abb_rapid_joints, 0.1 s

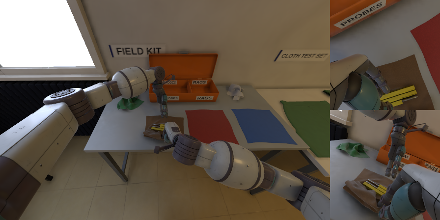R joints 54 39 -64 135 3 -83 77, 547 -5 881, 20 21 -96, 98 1 21, 0, tips 20 48 154, 31 64 155, 6 62 154. L joints 95 19 -82 64 96 -97 51, 709 1 896, -87 -14 -48, -48 0 88, 20, tips 21 -38 154, 30 -78 154, 6 -78 154. Torso joints 481. Base. Head 0 45. Camera 197 0 1447, 71 0 -71, 0 -100 0
T_ROB_R: MoveAbsJ [54.3,39.4,-63.8,134.7,2.9,-82.6,76.8], vmax, fine, tool0;
T_ROB_R: g_MoveTo 0.0;
T_ROB_R: Set_thumb [20.2,47.8,154.2];
T_ROB_R: Set_index [30.7,63.7,155.2];
T_ROB_R: Set_middle [6.3,62.0,153.7];
T_ROB_L: MoveAbsJ [95.4,19.1,-82.0,63.7,95.6,-97.1,50.7], vmax, fine, tool0;
T_ROB_L: g_MoveTo 20.1;
T_ROB_L: Set_thumb [21.4,-37.6,153.6];
T_ROB_L: Set_index [29.8,-78.0,154.4];
T_ROB_L: Set_middle [6.0,-78.3,154.5];
Set_torso [481.4];
Set_base [0.0,0.0,0.0];
Set_head [0.1,45.1];

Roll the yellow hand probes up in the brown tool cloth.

T_ROB_R: MoveAbsJ [54.5,39.3,-63.7,134.9,3.0,-82.8,76.8], vmax, fine, tool0;
T_ROB_R: Set_thumb [22.6,66.2,148.1];
T_ROB_R: Set_index [29.2,50.4,150.6];
T_ROB_R: Set_middle [6.5,58.5,151.8];
T_ROB_L: MoveAbsJ [96.2,20.6,-83.4,68.1,93.6,-93.7,52.5], vmax, fine, tool0;
T_ROB_L: Set_thumb [21.5,-37.6,153.6];
T_ROB_L: Set_index [29.8,-78.1,154.4];
T_ROB_L: Set_middle [6.0,-78.2,154.5];
Set_torso [480.4];
Set_base [-0.1,0.0,0.0];
